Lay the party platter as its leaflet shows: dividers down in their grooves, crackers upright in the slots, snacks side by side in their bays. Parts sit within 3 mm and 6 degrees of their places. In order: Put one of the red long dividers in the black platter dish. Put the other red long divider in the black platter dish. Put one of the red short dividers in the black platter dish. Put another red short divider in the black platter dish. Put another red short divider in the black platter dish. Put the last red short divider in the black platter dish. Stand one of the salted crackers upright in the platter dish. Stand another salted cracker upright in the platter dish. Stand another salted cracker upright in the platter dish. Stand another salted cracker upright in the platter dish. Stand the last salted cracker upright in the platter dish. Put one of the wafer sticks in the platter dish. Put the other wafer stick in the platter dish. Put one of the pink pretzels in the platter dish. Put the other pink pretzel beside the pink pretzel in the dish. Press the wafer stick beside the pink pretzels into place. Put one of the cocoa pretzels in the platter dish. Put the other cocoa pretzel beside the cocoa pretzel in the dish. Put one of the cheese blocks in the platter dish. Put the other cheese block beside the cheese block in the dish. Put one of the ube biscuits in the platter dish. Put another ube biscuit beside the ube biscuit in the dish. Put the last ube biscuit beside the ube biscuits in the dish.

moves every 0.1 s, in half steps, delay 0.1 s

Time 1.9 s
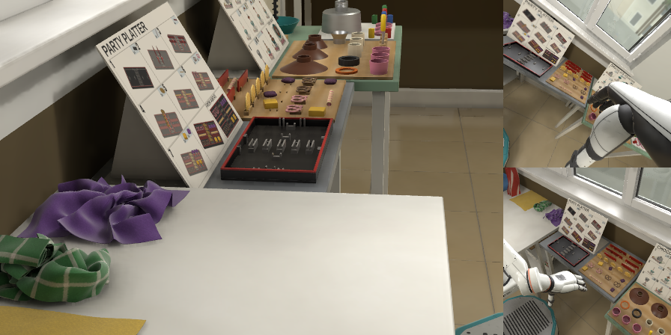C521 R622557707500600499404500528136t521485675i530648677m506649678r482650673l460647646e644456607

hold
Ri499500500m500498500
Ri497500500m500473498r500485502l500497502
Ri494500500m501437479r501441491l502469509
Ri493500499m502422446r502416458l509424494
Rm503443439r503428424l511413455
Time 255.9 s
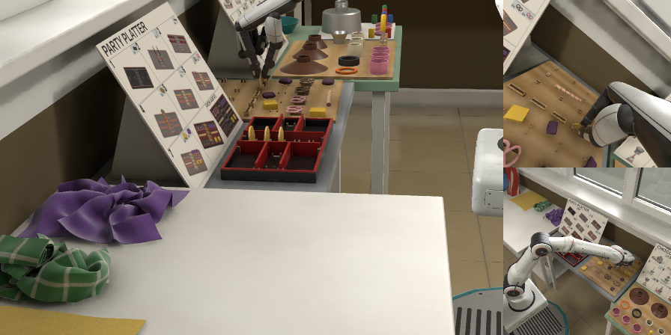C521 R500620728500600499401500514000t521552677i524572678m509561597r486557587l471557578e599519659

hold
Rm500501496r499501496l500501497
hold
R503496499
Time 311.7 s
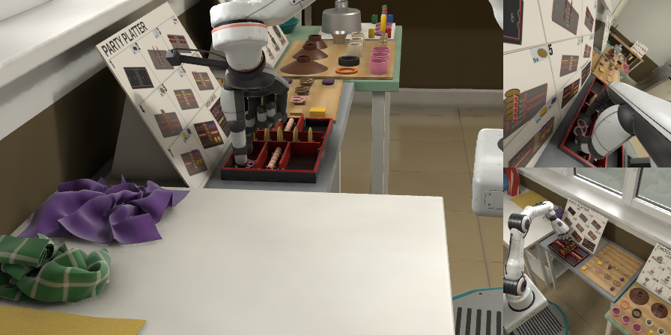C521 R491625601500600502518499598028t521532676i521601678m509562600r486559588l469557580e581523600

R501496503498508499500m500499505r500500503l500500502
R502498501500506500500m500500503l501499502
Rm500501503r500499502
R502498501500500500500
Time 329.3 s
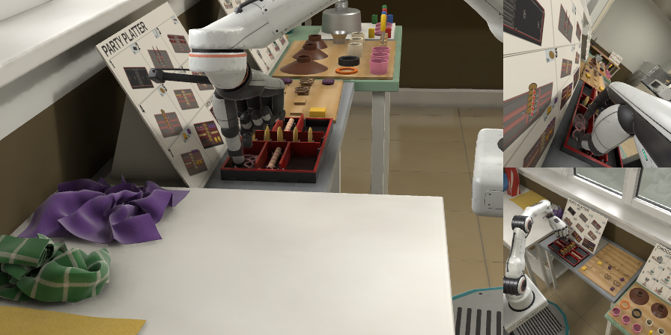C521 R491623599506597521526478594018t522539677i522596678m509561605r486557594l470556584e573534592

Rt500505500i500494500
Rt500505500i500494500
Rt499505500i500494500
Rt499505500i500494500
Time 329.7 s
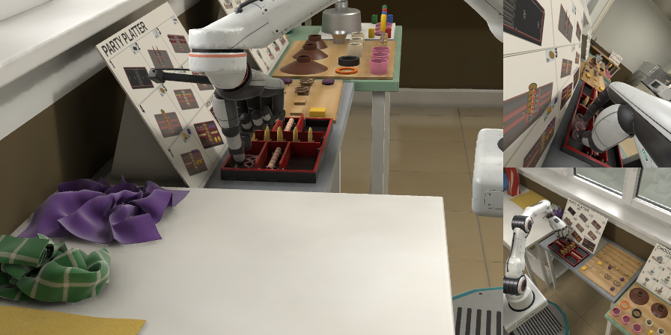C521 R491623599506597521526478594009t522545677i522588678m509561606r486557594l470556584e573534592

Rt499505500i500494500
Rt500505500i501494500
Rt500505500
Rt501507498i501493498m500500499r500500499l501500499
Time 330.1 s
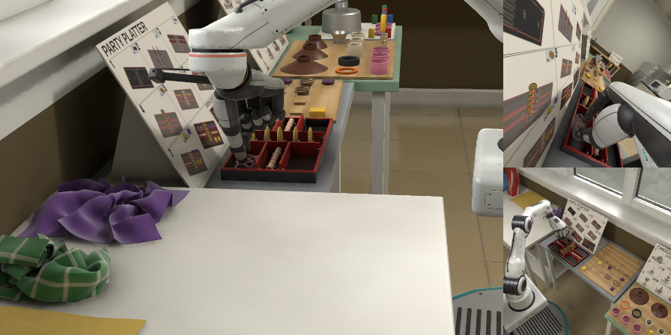C521 R491623599506597521526478594000t521551677i523581679m509561606r486557594l470556584e573534592

Rt500502500i500498500m500501500r500501500l501500500
Rr500500501
R502504501500498500500r500500501l500500501
R502516501
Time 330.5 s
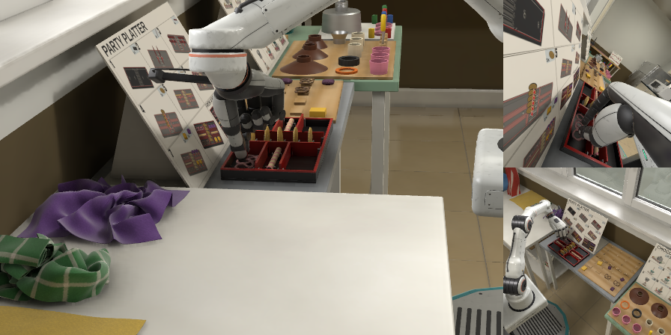C521 R491623599506597521526478594000t521554677i523579679m509562605r486557594l470556584e573534592

R502520497
R500514493500502500500
R499504487499504502500
R500500486499506502500
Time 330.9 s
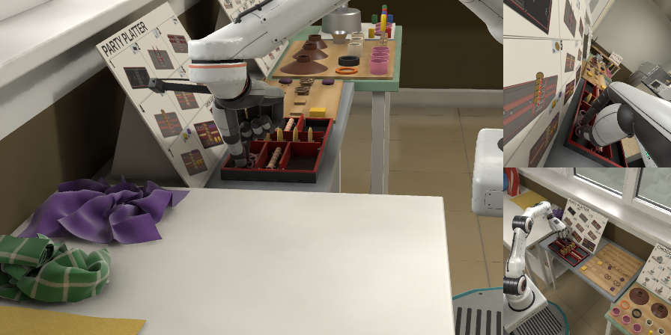C521 R491626597506597522526477594000t521554677i523579679m509562606r486557594l470556585e572536592

R500498488497506501500
R500498493494504501500
R501498498485502505500t500499500
R502500504478500508500
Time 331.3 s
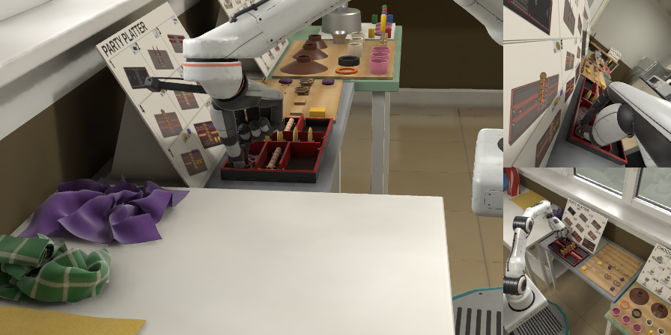C521 R490627595506598518530481594000t521555677i523579679m509562606r486557594l470556585e571537591

R503498507477500506500
R504498505482500505500
R503498502487500506500
R502498504491500503500
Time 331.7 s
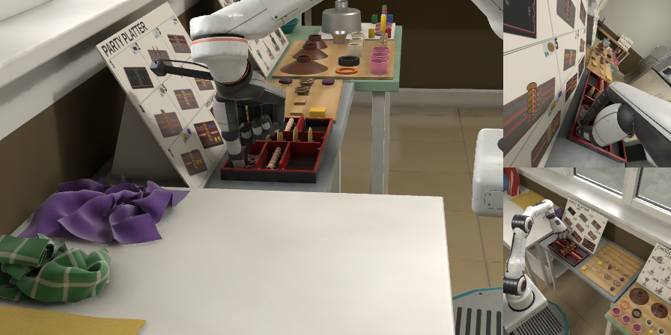C521 R490627595501600504530496595000t521555676i523578679m509562606r486557594l470556585e575531596

R502494504i500501500
R502488504
R502482501
R502480501
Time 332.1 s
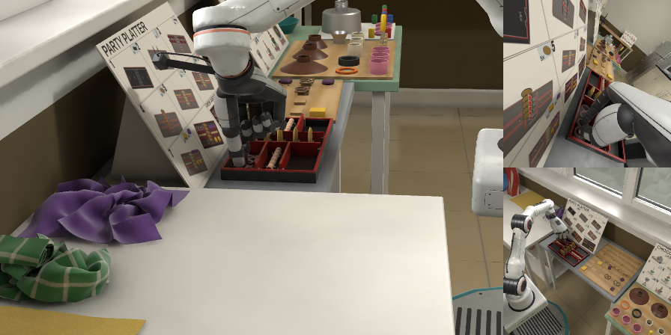C521 R490626595500600501530499595000t521554677i523579679m509562606r486557594l470556585e576529597

R502484501
R502492501
hold
hold
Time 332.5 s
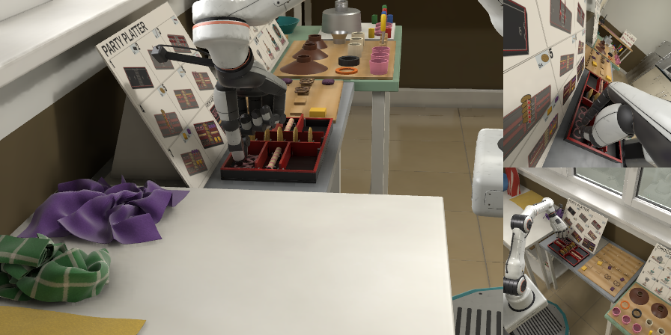C521 R490623595500600501530499595000t521554677i523579679m509562606r486557594l470556585e577528597

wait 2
R502490501
R502484501
R502486501
hold
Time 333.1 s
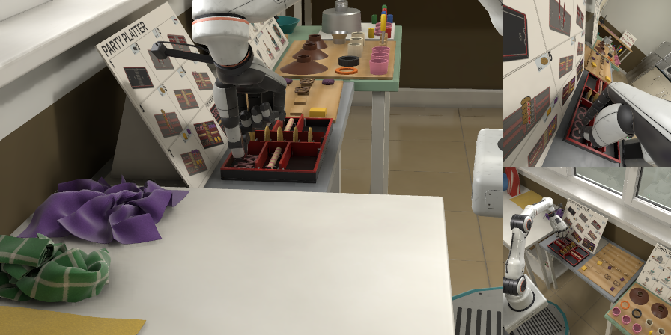C521 R490622595500600501530499595000t521554677i523579679m509562606r486557594l470556585e577528597

hold
R514474504500490500500
R525456509500480500500
R525462509499472502500
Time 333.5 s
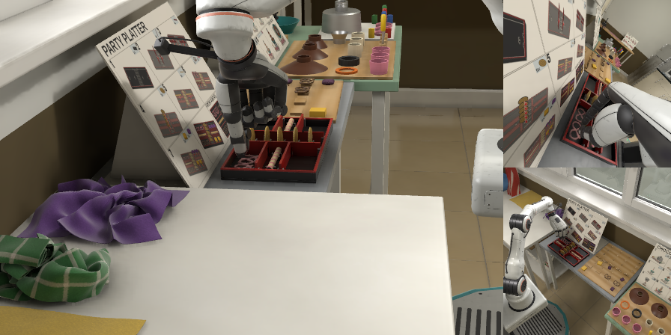C521 R492618595500600501525499597000t521554677i523579679m509562606r486557594l470556585e579526598

R519486507500466500500
R516496505500462500500
R516498505500462500500
R517496506500462500500
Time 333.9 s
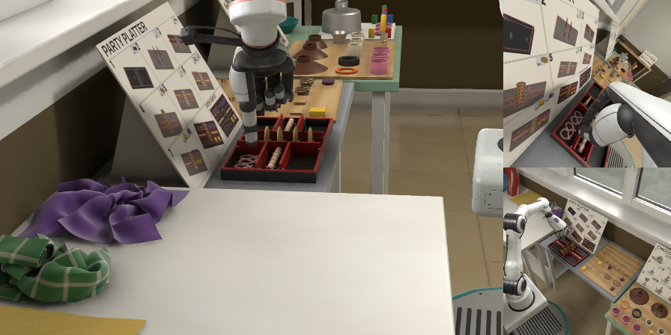C521 R495615597500600500499500600000t521554677i523579679m509562606r486557594l470556585e589517601

R517496506502462501500
R516496505502462501500
R516498505499464502500
R519504507499464502500
